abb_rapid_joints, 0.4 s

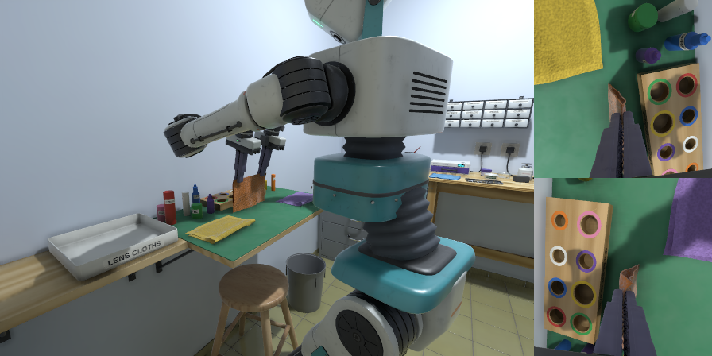R joints 93 23 -95 85 85 -74 -42, 559 -57 134, 22 13 -97, -94 -24 -25, 3. L joints 72 22 -68 96 60 -100 -11, 524 77 134, 26 -1 -97, 94 24 25, 3. Torso joints 325. Base. Camera -274 572 336, 77 -61 -21, -62 -78 -1
T_ROB_R: MoveAbsJ [92.8,23.1,-94.9,85.2,84.8,-74.0,-41.7], vmax, fine, tool0;
T_ROB_R: g_MoveTo 3.2;
T_ROB_L: MoveAbsJ [71.9,22.0,-67.8,95.9,60.2,-100.0,-11.0], vmax, fine, tool0;
T_ROB_L: g_MoveTo 3.2;
Set_torso [325.1];
Set_base [0.0,0.0,0.0];

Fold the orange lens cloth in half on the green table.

T_ROB_R: MoveAbsJ [92.0,25.9,-96.9,91.2,82.0,-71.1,-37.8], vmax, fine, tool0;
T_ROB_R: g_MoveTo 4.2;
T_ROB_L: MoveAbsJ [69.8,22.5,-69.4,100.1,57.6,-99.6,-7.5], vmax, fine, tool0;
T_ROB_L: g_MoveTo 4.0;
Set_torso [329.3];
